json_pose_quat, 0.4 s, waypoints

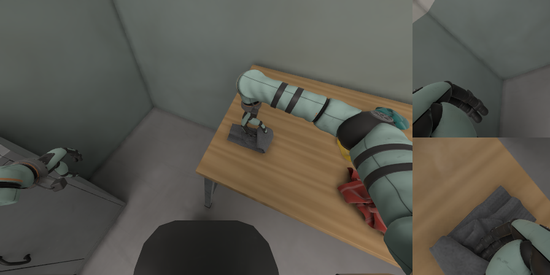R 485 -200 54, -34 -73 -59, 25 54 -80, 34, tips 13 16 105, 18 63 105, 4 63 105. L 334 395 92, 9 1 -100, -97 -23 -9, 34, tips 13 -16 104, 18 -63 105, 3 -62 105. Base. Head 0 48. Camera 146 1 536, 55 0 -83, 0 -100 0
{"right": {"position": [0.485, -0.200, 0.054], "rotation": [0.097, -0.192, -0.872, 0.439], "gripper": 0.034, "thumb": [0.013, 0.016, 0.105], "index": [0.018, 0.063, 0.105], "middle": [0.004, 0.063, 0.105]}, "left": {"position": [0.334, 0.395, 0.092], "rotation": [0.033, -0.782, 0.621, -0.031], "gripper": 0.034, "thumb": [0.013, -0.016, 0.104], "index": [0.018, -0.063, 0.105], "middle": [0.003, -0.062, 0.105]}, "base": [0.000, 0.000, 0.000], "head": [-0.001, 0.839]}

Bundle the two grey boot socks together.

{"right": {"position": [0.495, -0.176, 0.057], "rotation": [0.091, -0.195, -0.882, 0.419], "gripper": 0.059, "thumb": [0.013, 0.003, 0.105], "index": [0.018, 0.075, 0.105], "middle": [0.004, 0.076, 0.105]}, "left": {"middle": [0.003, -0.063, 0.106]}, "head": [-0.002, 0.839]}
